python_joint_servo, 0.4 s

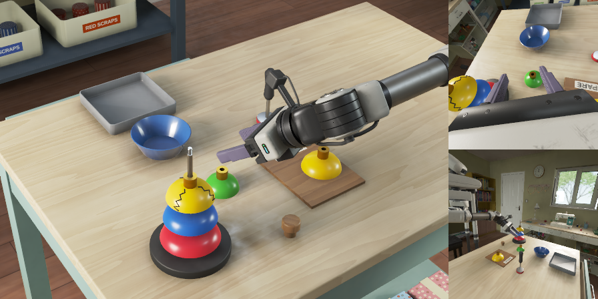R joints 38 95 -93 135 -140 64 77, 679 271 128, 65 46 -60, 58 -81 0, 65. Torso joints 664. Base. Camera -221 695 883, 72 -32 -61, -39 -92 2
arm.servo_j([0.661, 1.667, -1.617, 2.363, -2.437, 1.119, 1.346])
arm.gripper.move(0.065)
torso.move(0.664)
base.move(0.000, 0.000, 0.000)

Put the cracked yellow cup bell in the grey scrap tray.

arm.servo_j([0.560, 1.762, -1.441, 2.451, -2.231, 1.213, 1.358])
